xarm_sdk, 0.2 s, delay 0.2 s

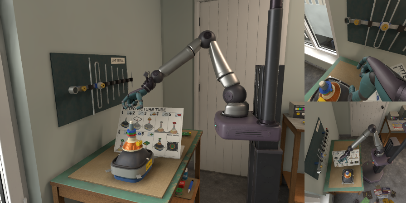R 599 86 309, 5 52 -85, 100 -10 0, 36, tips 15 12 110, 15 82 112, 6 44 74, -10 40 66, -22 39 59. Base. Camera 243 1130 552, 22 -96 -18, -98 -22 -3
arm.set_servo_cartesian([599.4, 85.9, 308.9, 179.9, -31.6, 84.4])
arm.set_gripper_position(316)
arm.move_thumb(15.1, 11.9, 110.5)
arm.move_index(15.3, 81.6, 111.5)
arm.move_middle(6.1, 43.6, 74.5)
arm.move_ring(-9.9, 40.3, 65.9)
arm.move_little(-21.5, 38.9, 59.1)
base.move(0.0, 0.0, 0.0)

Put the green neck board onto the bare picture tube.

arm.set_servo_cartesian([622.2, -38.6, 316.4, 180.1, -32.0, 68.7])
arm.set_gripper_position(317)
arm.move_thumb(14.8, 11.4, 110.5)
arm.move_middle(6.1, 43.6, 74.6)
arm.move_ring(-10.0, 40.2, 66.0)
arm.move_little(-21.5, 39.3, 59.0)
base.move(0.1, 0.1, 0.0)
